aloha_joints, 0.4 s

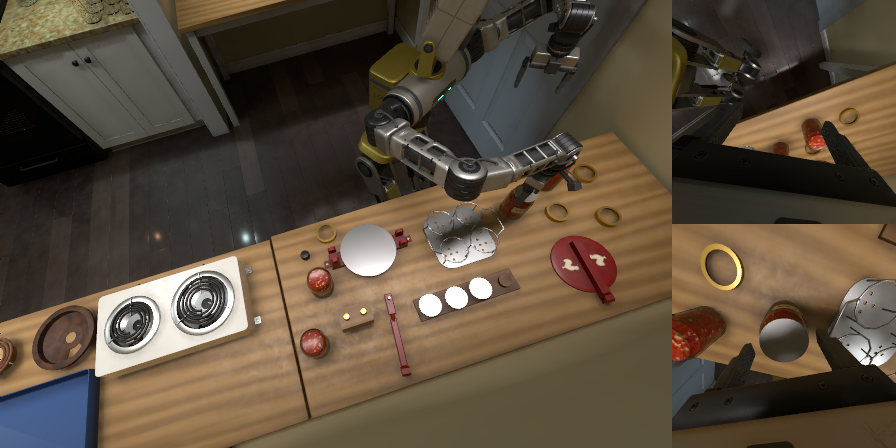R joints 101 12 -100 81 102 -84 -113, 470 -7 132, 0 0 -100, 0 -100 0, 86. L joints 122 64 -87 126 120 -107 1, 300 240 276, 0 0 -100, 91 41 0, 110. Torso joints 401. Base. Camera 450 -752 1030, -36 27 -89, 73 68 -9
[2.128, 1.124, -1.525, 2.194, 2.101, -1.863, 0.009, 1.00, 1.763, 0.206, -1.752, 1.408, 1.779, -1.462, -1.969, 0.78, 0.401, 0.000, 0.000, 0.000]

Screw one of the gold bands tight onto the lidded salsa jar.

[2.128, 1.090, -1.495, 2.166, 2.107, -1.841, -0.071, 1.00, 1.783, 0.205, -1.733, 1.397, 1.796, -1.491, -1.951, 0.78, 0.401, 0.000, 0.000, 0.000]
